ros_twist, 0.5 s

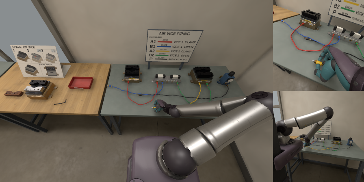R 418 25 35, -1 39 -92, 100 2 0, 2, tips 18 34 106, 19 58 108, 6 44 65, -10 41 58, -21 40 53. Base. Head 2 54. Camera 15 155 822, 59 2 -81, 3 -100 0

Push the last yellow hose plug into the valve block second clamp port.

twist: {linear: {x: 0.099, y: -0.082, z: 0.058}, angular: {x: 0.01, y: -0.01, z: -0.69}}
gripper: {position: 0.000}
thumb: {thumb_x: 0.000, thumb_y: 0.000, thumb_z: 0.000}
index: {index_x: 0.000, index_y: 0.000, index_z: 0.000}
middle: {middle_x: 0.000, middle_y: 0.002, middle_z: -0.004}
ring: {ring_x: 0.000, ring_y: 0.002, ring_z: -0.002}
little: {little_x: -0.001, little_y: 0.001, little_z: -0.002}
cmd_vel: {linear: {x: 0.000, y: 0.000}, angular: {z: 0.000}}
head: {pan: 0.00, tilt: 0.00}
